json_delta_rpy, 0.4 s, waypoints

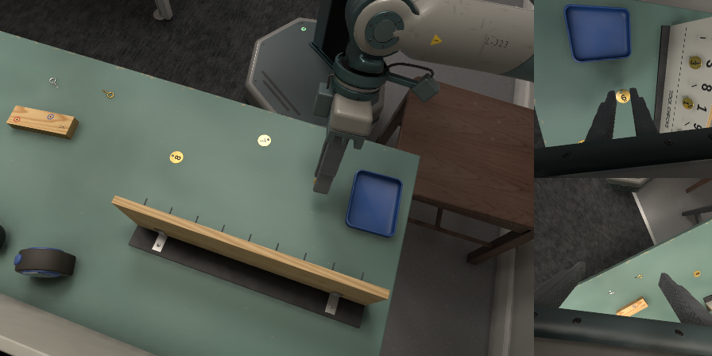R 641 49 220, 0 0 -100, 0 100 0, 128. L 514 529 70, 34 24 -91, 65 64 41, 24. Camera 724 662 620, -23 -31 -92, -82 58 1

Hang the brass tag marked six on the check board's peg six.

{"right": {"position": {"x": -0.1, "y": 0.3, "z": -0.3}, "rotation": {"roll": 0.1, "pitch": 0.0, "yaw": 0.0}}, "left": {"position": {"x": 4.0, "y": 58.6, "z": 20.0}, "rotation": {"roll": 26.2, "pitch": 9.7, "yaw": -34.4}, "grip": 0.18}}
